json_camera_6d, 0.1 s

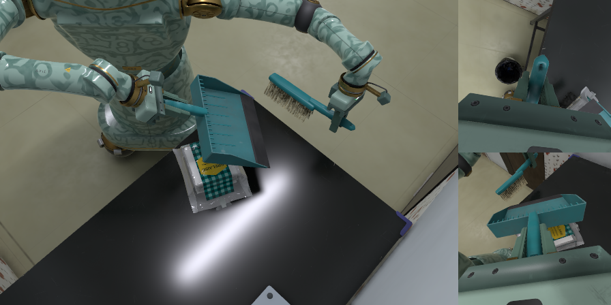R -110 -104 1020, 72 20 66, 18 87 -46, 22. L 293 -76 1171, -10 69 72, -65 50 -58, 22. Camera 1097, 1 -47 -88
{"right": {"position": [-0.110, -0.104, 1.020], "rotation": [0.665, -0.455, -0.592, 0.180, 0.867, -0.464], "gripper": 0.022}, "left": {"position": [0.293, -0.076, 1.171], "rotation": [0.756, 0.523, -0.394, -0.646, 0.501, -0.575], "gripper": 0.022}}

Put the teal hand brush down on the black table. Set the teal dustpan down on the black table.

{"right": {"position": [-0.137, -0.070, 1.007], "rotation": [0.620, -0.433, -0.654, 0.121, 0.876, -0.466], "gripper": 0.000}, "left": {"position": [0.298, -0.069, 1.151], "rotation": [0.846, 0.417, -0.332, -0.531, 0.603, -0.595], "gripper": 0.000}}
